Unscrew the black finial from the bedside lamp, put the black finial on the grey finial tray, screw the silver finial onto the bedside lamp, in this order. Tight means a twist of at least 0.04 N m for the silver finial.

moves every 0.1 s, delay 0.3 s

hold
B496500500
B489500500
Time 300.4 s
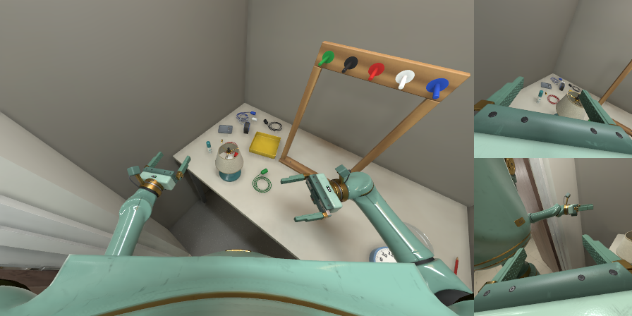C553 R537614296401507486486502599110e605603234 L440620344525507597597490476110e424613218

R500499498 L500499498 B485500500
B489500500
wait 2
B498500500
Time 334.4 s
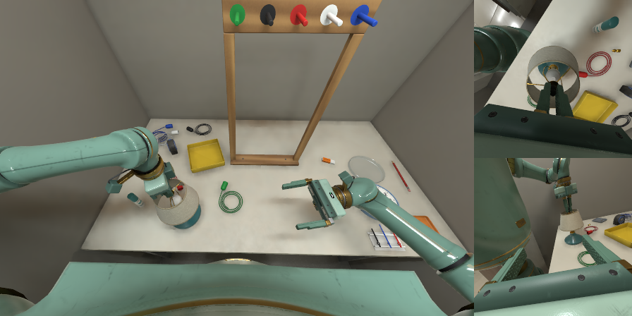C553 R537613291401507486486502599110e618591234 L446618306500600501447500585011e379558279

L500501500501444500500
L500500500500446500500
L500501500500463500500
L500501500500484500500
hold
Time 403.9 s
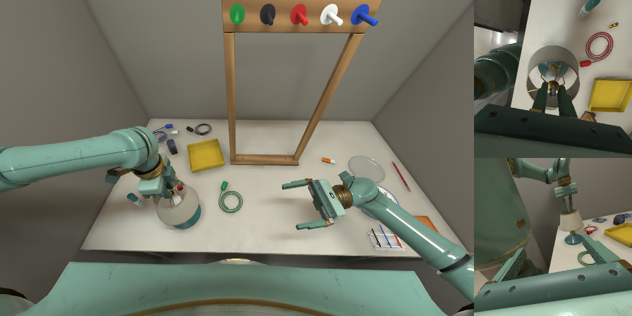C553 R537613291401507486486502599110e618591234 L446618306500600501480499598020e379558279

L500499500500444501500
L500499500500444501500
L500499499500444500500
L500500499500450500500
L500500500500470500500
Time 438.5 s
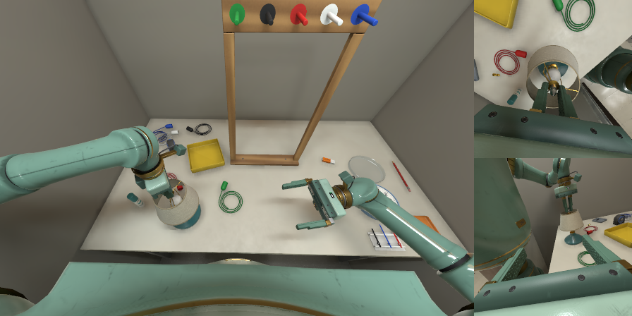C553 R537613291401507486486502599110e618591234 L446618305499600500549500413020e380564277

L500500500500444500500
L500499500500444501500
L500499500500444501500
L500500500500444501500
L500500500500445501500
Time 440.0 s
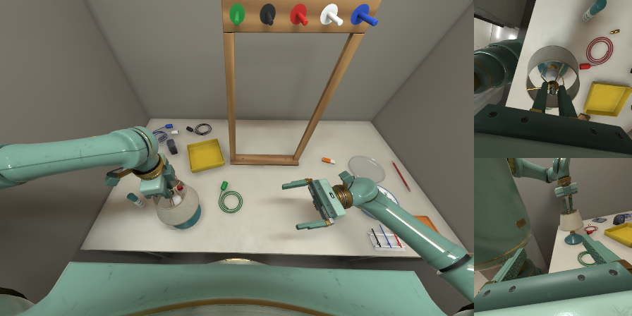C553 R537613291401507486486502599110e618591234 L446618306500600501471499596020e379556279

L500500500500445500500
L500499500500444500500
L500499499500444501500
L500499499500457500500
L500500500500479500500
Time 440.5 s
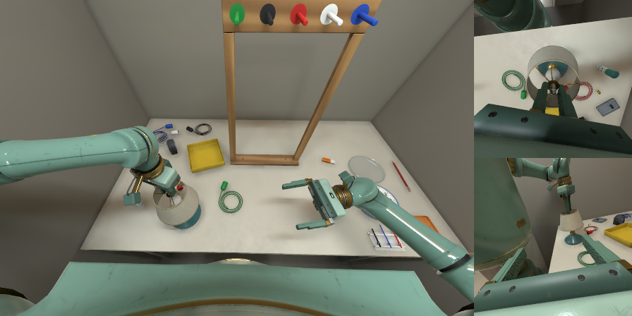C553 R537613291401507486486502599110e618591234 L446618306500600500403500525020e379554280

hold
hold
L500499499500500500494
hold
hold
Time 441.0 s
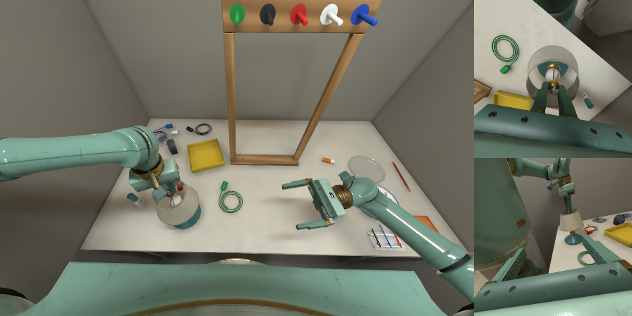C553 R537613291401507486486502599110e618591234 L446618306500600500406500465020e379553281

L500500500500500500495
hold
L500500500500500500496
hold
hold
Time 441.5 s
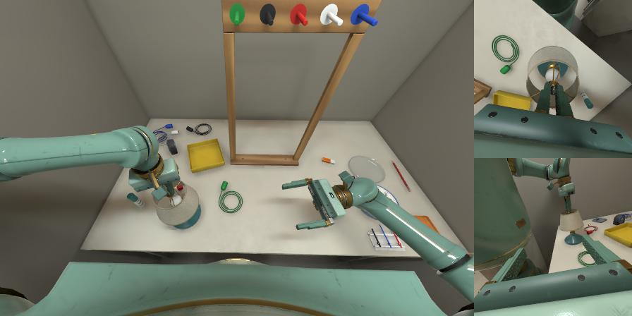C553 R537613291401507486486502599110e618591234 L446618305500600500406500465011e379553281

L500500500500513500500
L500501500500535499500
L500501500500550499500
L500501500500555499500
L500501500500556500500
L500501500500556500500
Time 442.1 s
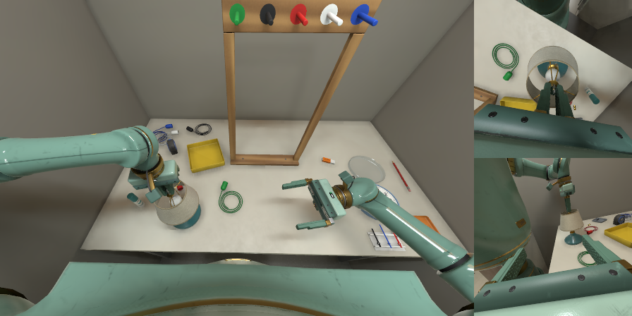C553 R537613291401507486486502599110e618591234 L446618306500600500401500488011e379553281

L500501500500556499500
L500501500500556499500
L500501500501556499500
L500501500501556500500
L500501500500556500500
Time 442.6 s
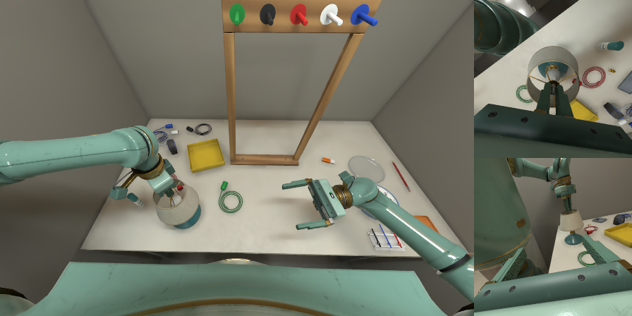C553 R537613291401507486486502599110e618591234 L446618306500600500438500578011e379555280

L500501500500556500500
L500501500500556499500e500509496
L500501500500556499500
L500501500500556499500
L500501500500556500500
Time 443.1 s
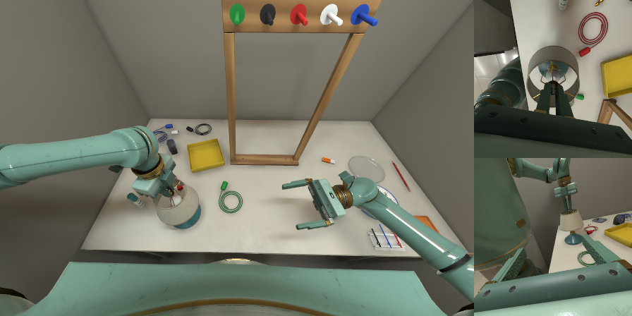C553 R537613291401507486486502599110e618591234 L446618306500600500536500593011e379557279

L500501500500556500500
L500501500500556499500
L500501500500556499500
L500501500500556499500
L500501500500556499500
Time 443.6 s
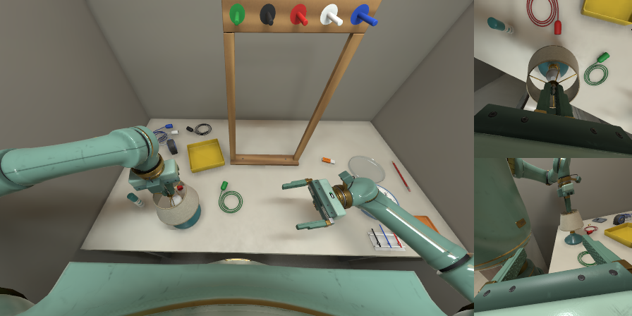C553 R537613291401507486486502599110e618591234 L446618306499600500598501517011e379561278

L500501500500556499500
L500501500500544499500
L500501500500522499500
L500501500500506500500
hold
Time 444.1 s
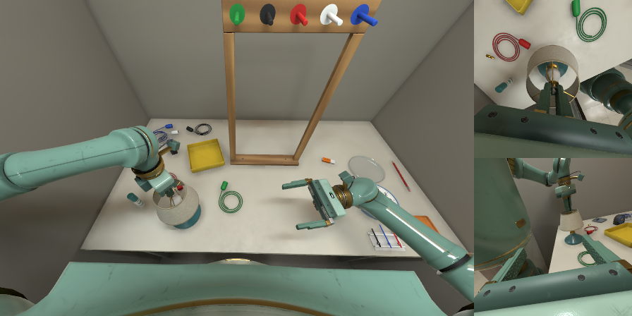C553 R537613291401507486486502599110e618591234 L446618306500600500565500424011e379563277

hold
L500501500500500500510
L500501500500500500509
hold
hold
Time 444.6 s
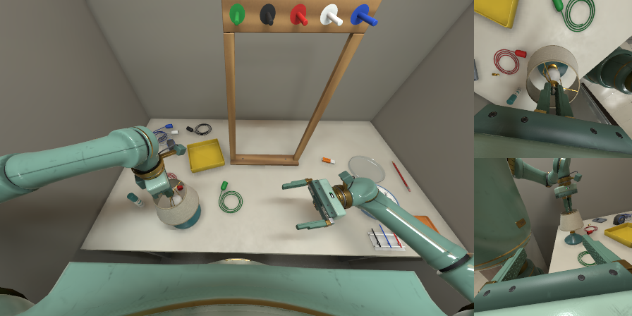C553 R537613291401507486486502599110e618591234 L446618306500600500549500413011e380564277

L500500499500488500500
L500500500500466500500
L500499500500450500500
L500499500500445501500
L500499499500444501500
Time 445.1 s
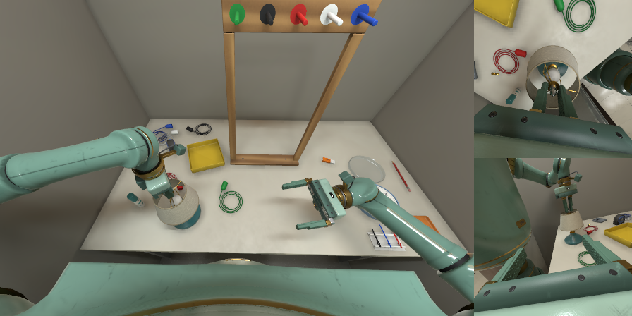C553 R537613291401507486486502599110e618591234 L446618305500600500555500416020e380564277

L500499500500444501500
L500500500500444500500
L500500500500444500500
L499499499500444501500
L500499500500444501500
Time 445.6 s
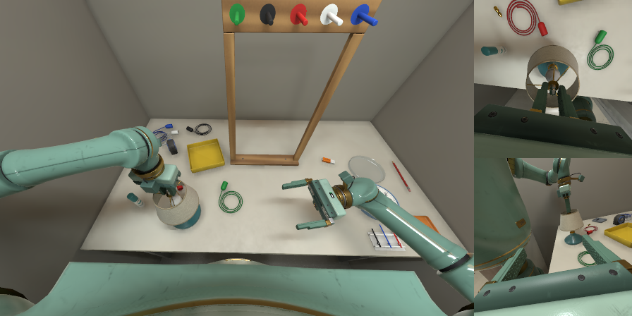C553 R537613291401507486486502599110e618591234 L446618305500600500600500500020e379561278

L500500500500445501500
L500500500500445500500
L500499499500444500500
L500499499500444500500
L500499500500445501500
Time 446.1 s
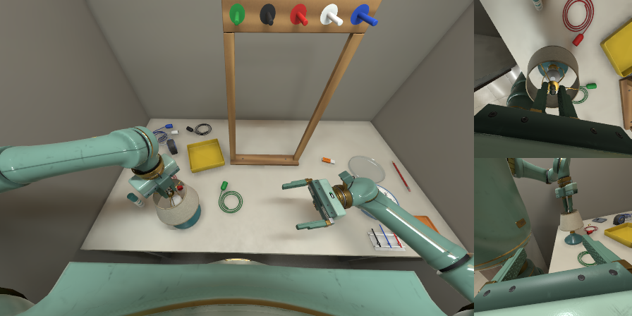C553 R537613291401507486486502599110e618591234 L446618306500600500552500586020e379558279

L500499500499445501500
L500499500499444500500
L500500500500444500500
L500500499500444501500
L500499499500444500500
